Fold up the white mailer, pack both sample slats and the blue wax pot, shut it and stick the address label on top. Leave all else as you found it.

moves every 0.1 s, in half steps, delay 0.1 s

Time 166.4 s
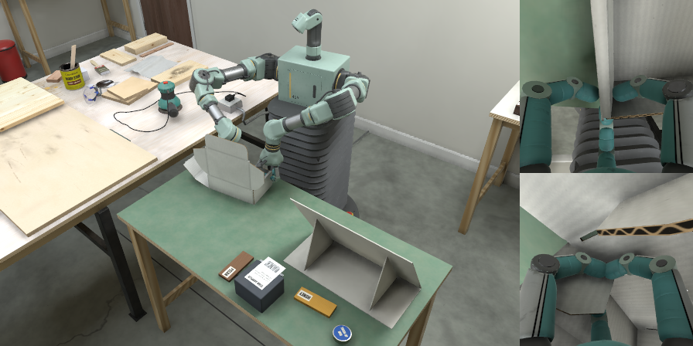C538 R444802625478595477598521494002t500493627i504503627m487492633e427715694 L495793624490599499401490506015t500516628i512490629m487493628e560700609

L500512502499488494500i488511490m512498494
L500512500499488492500t500493496i483514485m516503490
L500512500499488492500t500492495i483514484
L500514500499490494500t500486494i479516483m518509489
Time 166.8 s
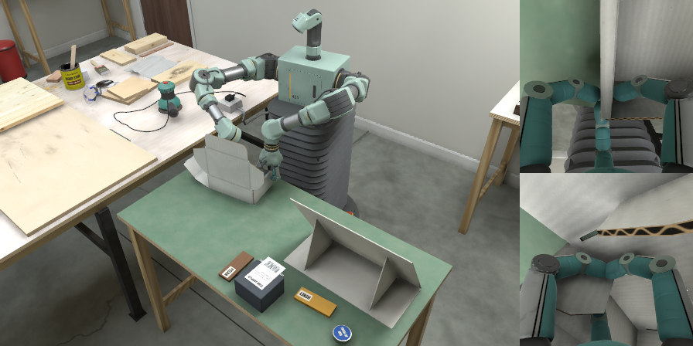C538 R444802625478595477598521494002t500493627i504503627m487492633e427715694 L496793624494600497400494499015t500517627i512491629m491489627e558699610

L500514498501490494500
L502516498501492494500i478516482
L503520496501492494500i479514482m514515486
L503520496501494494500t500488494i480513483m512514487
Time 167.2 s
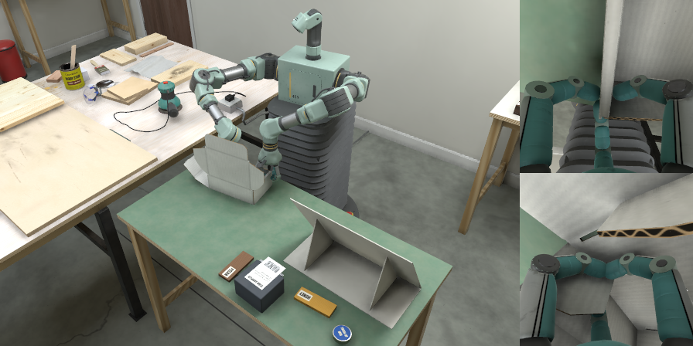C538 R444802625478595477598521494002t500493627i504503627m487492633e428715694 L496793624496600496400496494014t500517629i512491630m492488629e556699611

Lt500489495i481512485m511513489
Lt500490496i482512486m510513490
L505520497502498498500i483512486
Li483512487m509512491
Lt500491496
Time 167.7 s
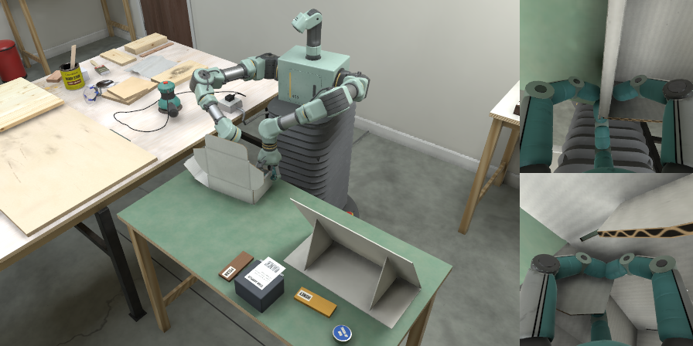C538 R444802625478595477598521494002t500493627i504503627m487492633e428715694 L496793624498600496400498493014t500517628i512491630m492489628e555699612

hold
hold
L503522496t500495498i491506494m505506496
Lt500499500i499500500m501500500
L502524498t500500501i501500500m500500501
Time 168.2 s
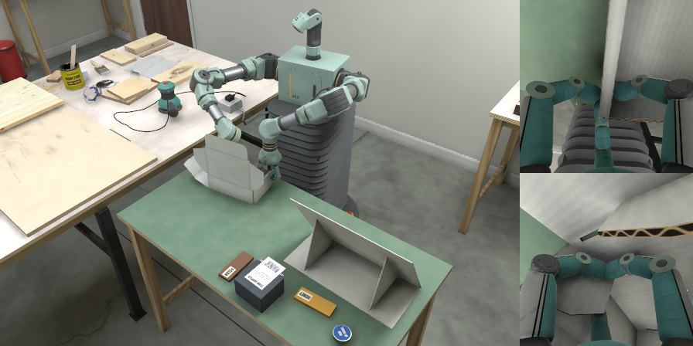C538 R444802625478595477598521494002t500493627i504503627m487492633e428715694 L496794625498600496400497492014t500518628i511491630m493489628e555699611

L501522496t500501505i505500502m492499505
L502520498t500500506i506500503m491499506
L502518498i506500503m490500505
L504518501t500499503i502500501m495502502
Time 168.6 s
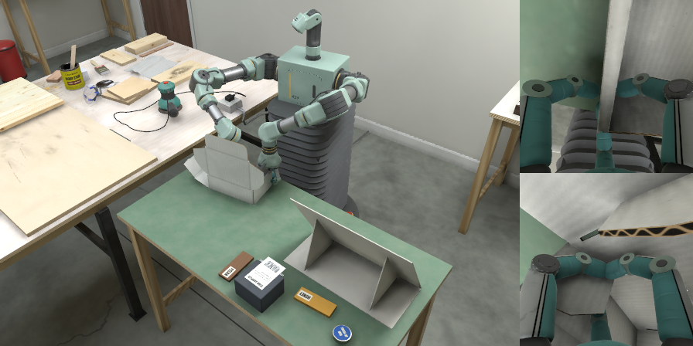C538 R444802625478595477598521494002t500493627i504503627m487492633e428715694 L496797624498600497400498492021t500520633i515491633m486488632e555701611

L504520501t500498501m499503500
L504522501t500497500i499500499m501502499
L504524501t500496498i495502499m505503499
L504520501t500496497m505503499
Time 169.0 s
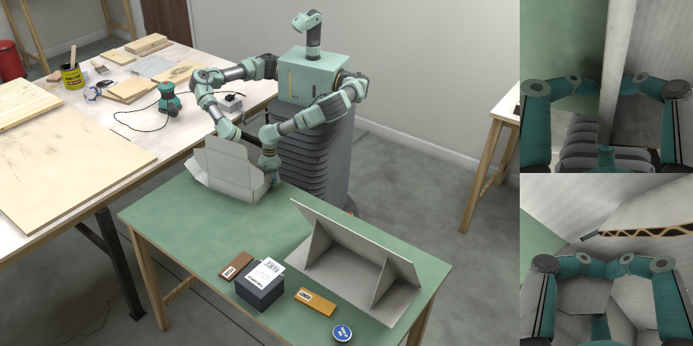C538 R444802625478595477598521494002t500493627i504503627m487492633e428715694 L496800624498600497400498492023t500521636i517491633m483491633e554703611

L504516499i495502500m505503500
Lt500498498i501500500m505503500
L506506499t500495496i496503497m504502497
L506502499t500487492i486509489m513507489
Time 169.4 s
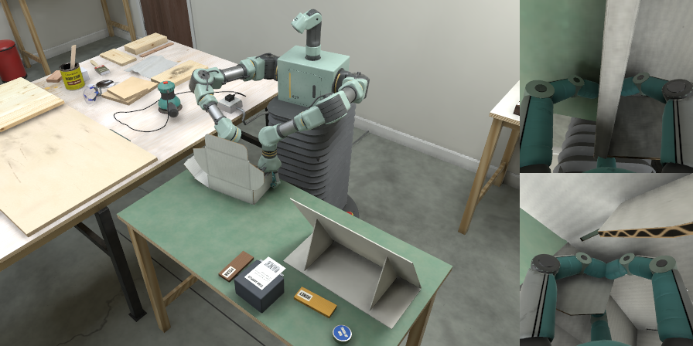C538 R444802625478595477598521494002t500493627i504503627m487492633e428715694 L495802624498600497400498492018t500521634i514492633m488493633e553704611

L506500499t500480486i478513480m520512480
L504498499t500478484i476514477m522513477
L502494498t500481487i477514478m522512479
L498492500t500485491i477515478m520510482
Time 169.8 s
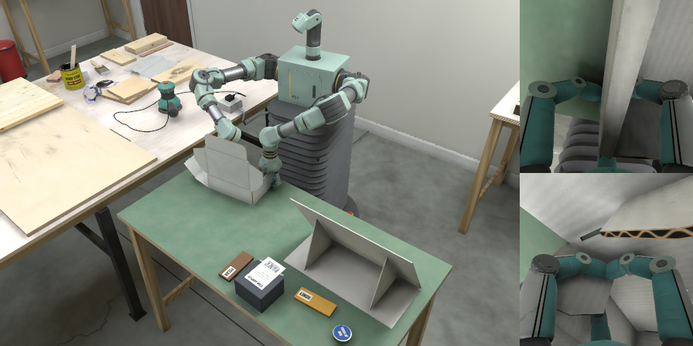C538 R444802625478595478598521494002t500493627i504503627m487491633e427715694 L496802624498600497400498492008t500514630i511493631m492496629e554704610

hold
L500492502i477515476
Lt500485489i477515475
L500496502
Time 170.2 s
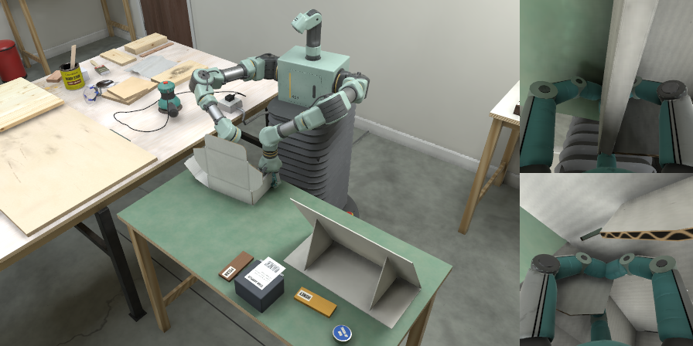C538 R444802625478595478598521494002t500493627i504503627m487491633e427715694 L496801624499600497400498492007t500513631i511493633m493496631e554704611

L500500500498500498500
L500504500497500495500
L500506500495500493500
L500512500495498491500i477515473m520509480
L500516500495498491500
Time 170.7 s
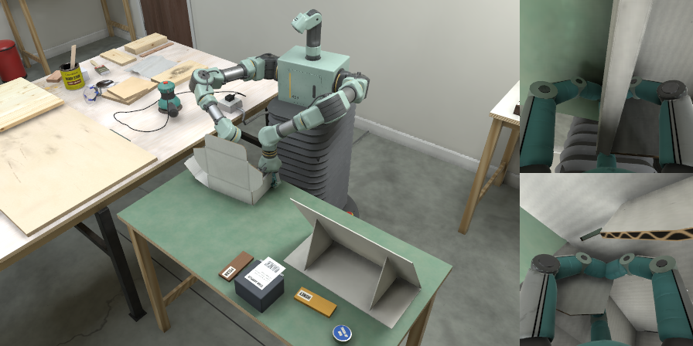C538 R444802625478595478598521494002t500493627i504503627m487491633e427715694 L496802624500600495400500492007t500513631i511493633m493496631e552704611

L500518500495498491500t500486490m520509481
L500520500497500493500
L500520500499500494500t500485488i477514477m519511481
hold
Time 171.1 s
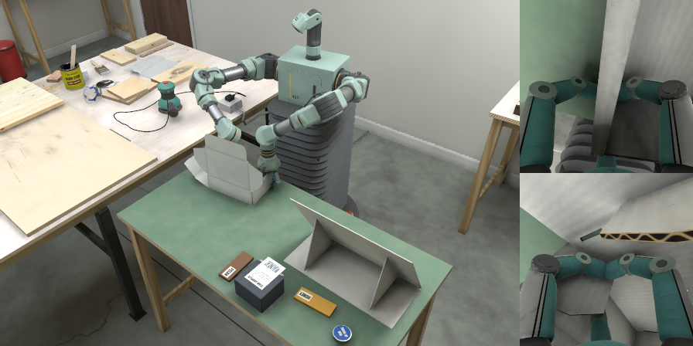C538 R444802625478595478598521494002t500493627i504503627m487491633e428715694 L496802624504600493400503491007t500513631i511492632m493496630e549703613

hold
L502518500
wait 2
L502514498502510500500t500488492i481513482m516510486
L502512498504520501500t500492495i485511487m512507491
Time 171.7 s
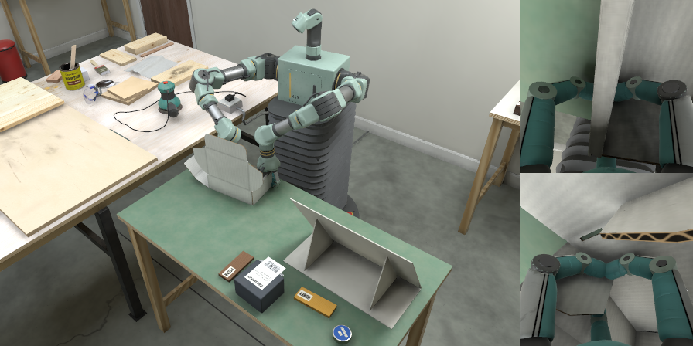C538 R444802625478595478598521494002t500493627i504503627m487491633e428715694 L496802624505600492400505492007t500512630i511492632m492495629e549704613

L503508496506528503500t500494497i489509491m509505494
L503504496506530503500t500496498i492506494m506503496
L503502496506532503500t500499499i498503498m503501499
L501500496504534503500t500501500i501500501m501499500
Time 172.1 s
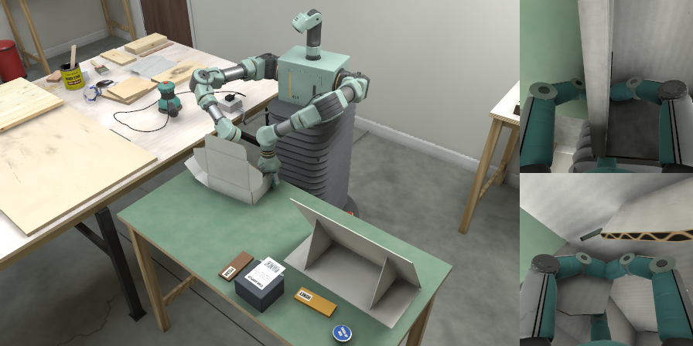C538 R444802625478595478598521494002t500493627i504503627m487491633e428715694 L496802624503600494400503505007t500513630i509491632m492496629e551704612

L501498496502536502500i503500501m500498500
L501496496501538504500
L501496496501538504500i502500500
L499494494499538504500m502500499
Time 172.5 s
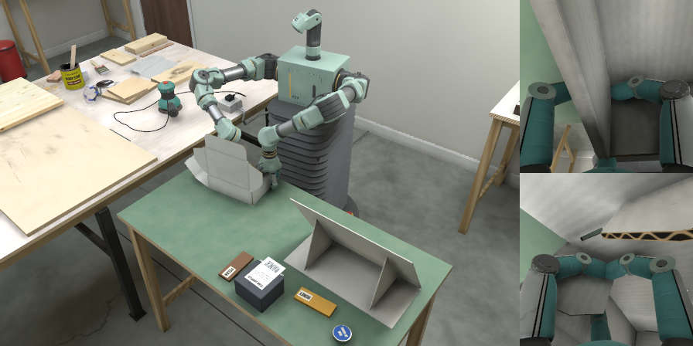C538 R444802625478595478598521494002t500493627i504503627m487491633e428715694 L496802623500600495403501525011t500514631i511491632m489495630e553704611

L497494491498536502500t500499499
L494494487496532501500m504500498
L491494482496526501500t500499498m506500497
L488494478493518503500i500501500
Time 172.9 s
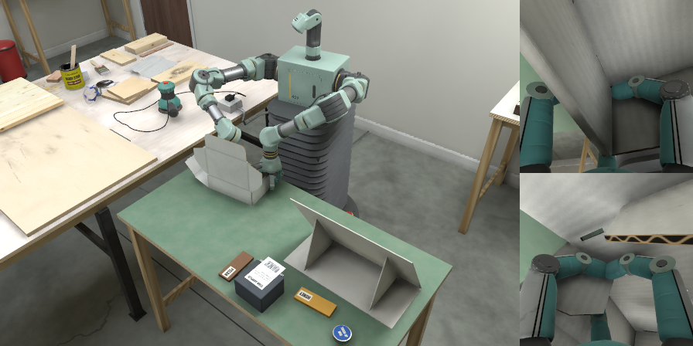C538 R444802625478595478598521494002t500493627i504503627m487491633e427715694 L496801622497600495411500545013t500515631i511490632m488495631e554703611

L482494475491512503500t500499498m507501496
L480494474489506504500t500499499i499503499
Ri485491486m535496471 L476494476487504506500i499504499m508503495e482492511
L474494475485504508500i499505498m508505494e482492511
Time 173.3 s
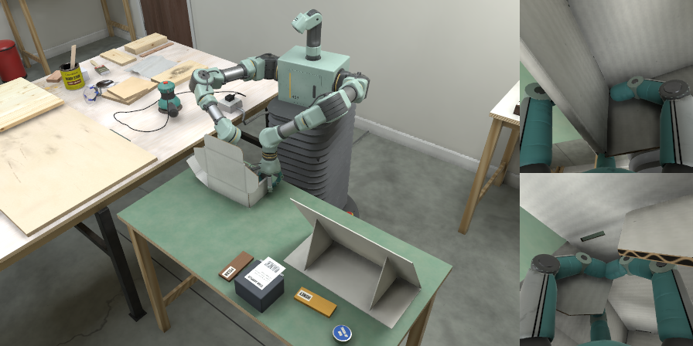C538 R444802625478595478598521493002t500493627i504503627m487490633e427715694 L494801617496599491415501552014t500514629i512488633m488492632e554703611

L474494475483504507500i499506497m509506493e484496509
L472494475483504507500i498507497e489504504
L472492475482504509500t500501501i498508497m510508492e491506503
L470492475480504511500i498509496m510509491e492510501
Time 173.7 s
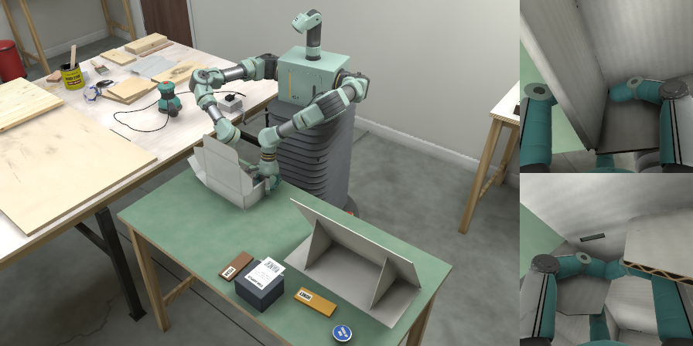C538 R443802625478595478597521492003t500493628i503503627m487489632e427715694 L492801612492598482415503553015t500513629i513487634m488490632e552702612

L470490477478504510500i497510495m511510490e489510502
L469490479478504510500i497511494m511511489e489510502
L469490480478504510500i496511494m512512489e487514502
L469492482478504510500i496511493m513513487e487514502
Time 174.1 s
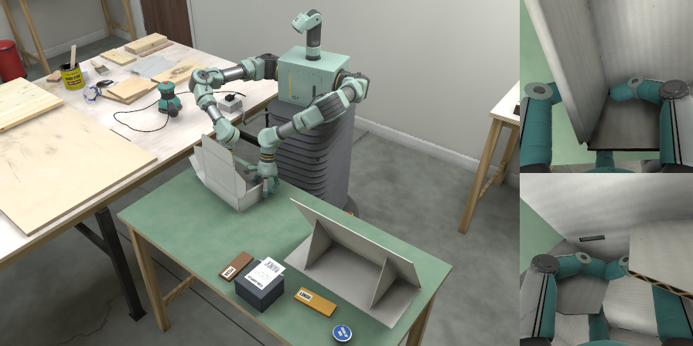C538 R442802625478595479597521491003t500492628i502503627m487487632e427715695 L489800607488595472416505554016t500514630i513488634m488489632e552703612

L469492482478504510500t500501501i495511493m514514487
L468492484480506511500m515514486
L471492493485506508500i495510493m517515485
Li494510492m518515483
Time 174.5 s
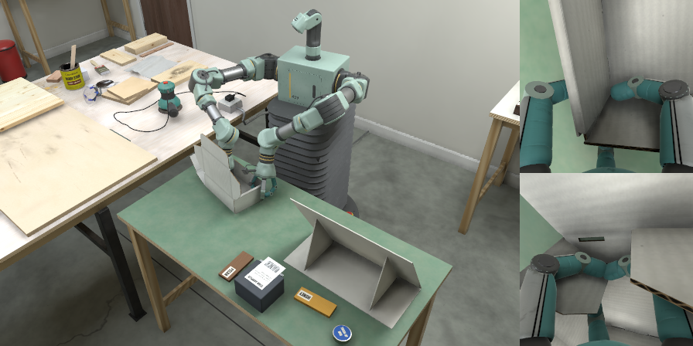C538 R442802626478595479597520490004t500492628i502503627m487486632e427715695 L486800602484591463415506553016t500514630i513490633m485491633e552705611

Lm519516482
Lm520516480
Lm521516479
Li493510492m522517478
L483494507496506501500t500508501i501506493m514513482
R516522503 L485494506500506500500t500511501i503506492m513512482
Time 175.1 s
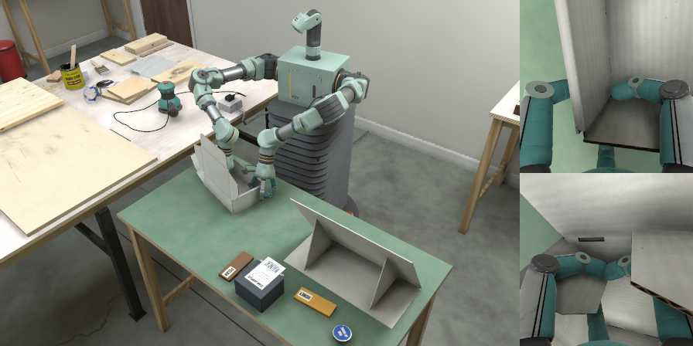C538 R442802626478595479597520490004t500492628i502503627m487486632e426715695 L486800601483591461415507553016t500515631i513491633m485491633e551705611

R514522502 L489494504505508497500t500511502i504505493m512511483
R511524504 L491494503509508495500t500508501i504505495m510511485
R509524506 L496494501509508493500t500505501i503505497m509509488
R507524505 L498494500511508494500t500507501i503501501m505504497
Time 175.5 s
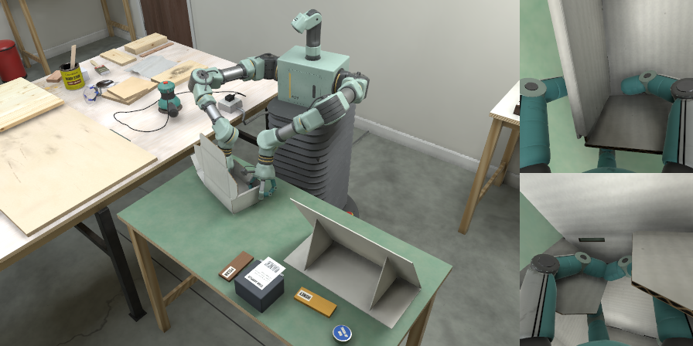C538 R441802626478595479597520490004t500492628i501503627m487486632e426715695 L486800601484593466417506556026t500527632i518491628m486494627e552705611

R505524507 L498494498513510494500t500501500i503497503m498497504
R503524507 L501494496515512492500t500499500i503496504m496494507
L504496490518516489500m495494506
L506498487523522484500t500498500
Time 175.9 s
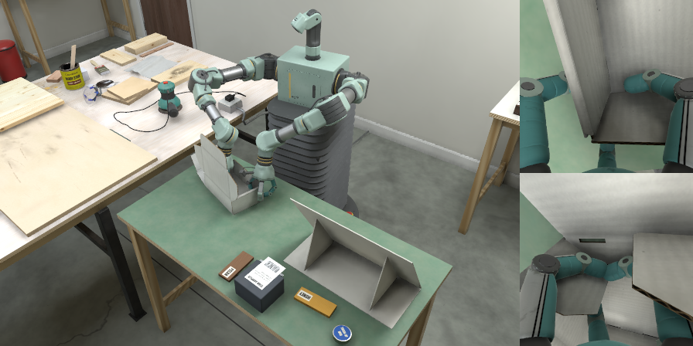C538 R441802626478595479598520491004t500493628i501504627m487486632e426715695 L486799601486595473420505560031t500530633i521489631m485493629e554706610

L501498484521528485500m498498501
L491498480516532489500t500498499i493504496m504502496
L481498479507530495500t500489494i482510489m514508489
L472496475500528502500t500496500i500500501m497498501
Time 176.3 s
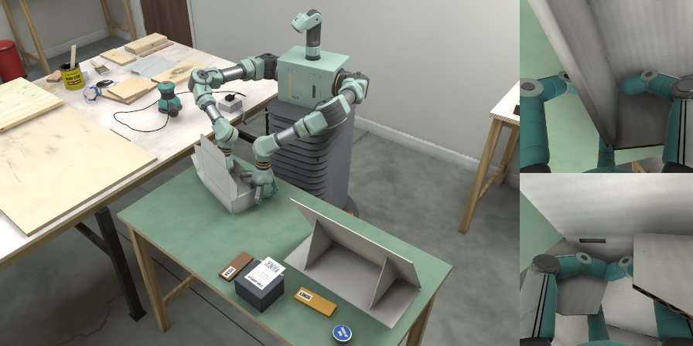C538 R441802626478595479598520491004t500493628i501504627m487486632e426715695 L486799599491599486430504571033t500528633i521488632m482490632e554708610

L466496474494522509500
L462498471489516516500
L462498471484510520500t500500501i503498502m496498502
L462496471480506523500
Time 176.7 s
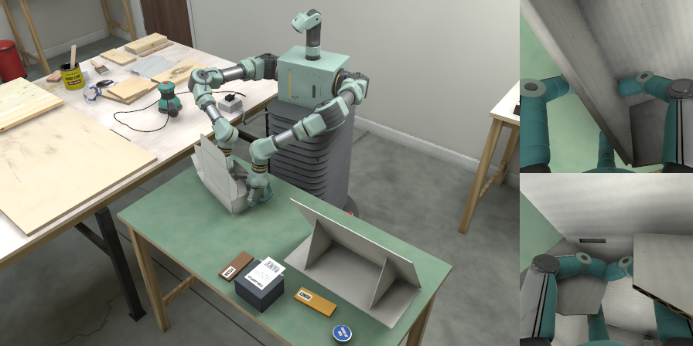C538 R441802626478595479598520491004t500493628i501504627m487486632e426715695 L480799594485598485441503581030t500524632i520489632m480489633e552711610

L462494475480504523500m501501500
L465496478480502523500t500495498i493504497m507504497
L467498480480502521500t500497500i498501500m503501500
L469498482481502519500t500495498i494503497m506503497
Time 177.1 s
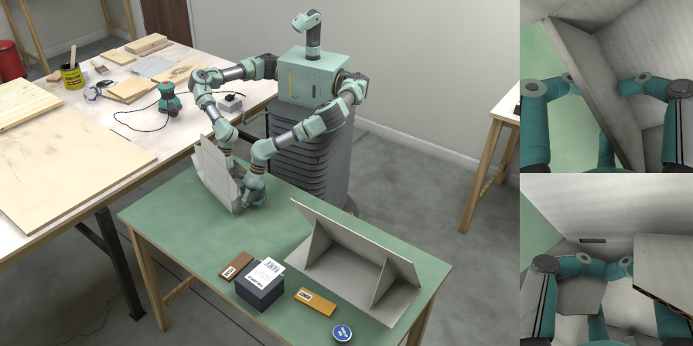C538 R441802626478595479598520491004t500493628i501504627m487486632e426715695 L473798589472592475443505582024t500521632i517490631m483490632e552712609

L476498488485502516500t500492496i490505494m510505494
L485498493t500490494i488507491m511507491
Lt500502502i504498503m496498503
Lt500505504i509496506m491496506
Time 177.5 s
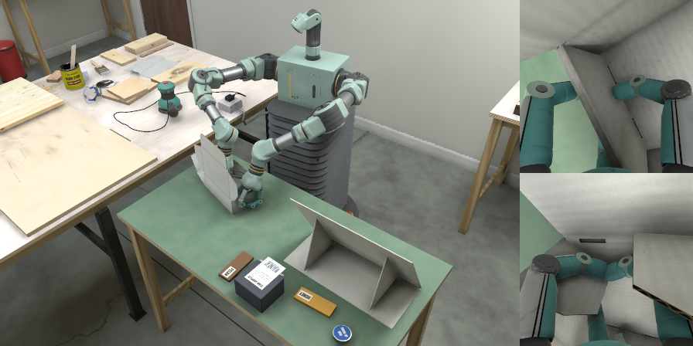C538 R441802626478595479598520491004t500493628i501504627m487486632e426715695 L469798587465588468443507582010t500516630i510493627m491494627e552713609

Lt500506504i511496507m489496507
Li506498503m495498503
Lt500501500i501500500m499500500
Lt500499499m501500499
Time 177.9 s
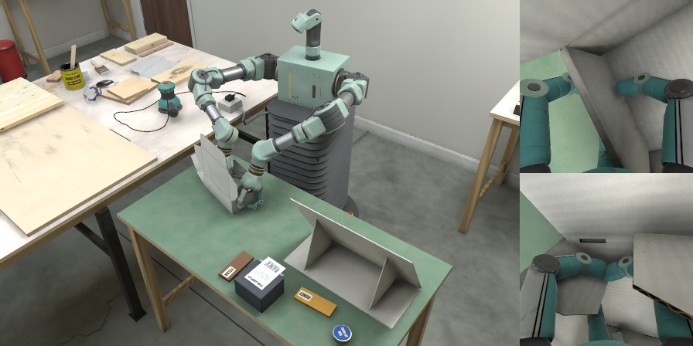C538 R441802626478595479598520491004t500493628i501504627m487486632e426715695 L468798587464587468443507582026t500521633i518490633m482490633e552713609

L504500501
L506500499i499500500
Lt500499500i499500500
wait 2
L498502500t500501500i498501500m502501500
L496504499t500501500i495503500m504502500
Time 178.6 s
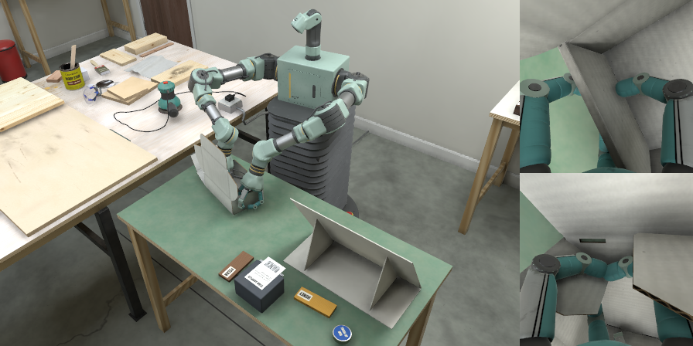C538 R441802626478595479598520491004t500493628i501504627m487486632e426715695 L469798587464588468443507582024t500520633i517490633m482490633e552713609

L494506499500502498500m504502500
L494506501i495503500m504503500
L494506501501502496500t500499500i495503500m504503500
L496506501502502498500i495503500m504503500
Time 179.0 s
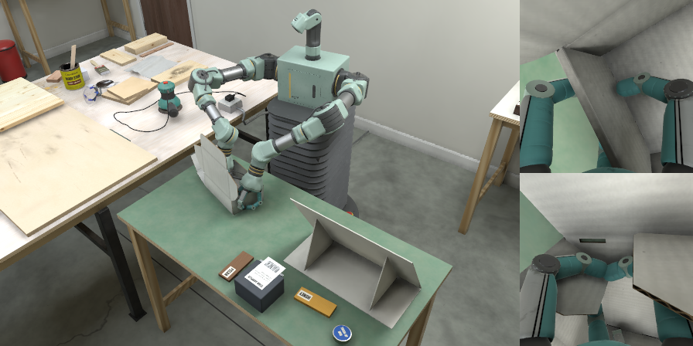C538 R441802626478595479598520491004t500493628i501504627m487486632e426715695 L468799586464588468444507582019t500521633i513493633m486492633e551714610

L494506499502502498500i495503500m505502500
L494506501502502498500i495503499m505502500
L495506503i495504499m500500499
L495504503t500497499i498503498m502502498
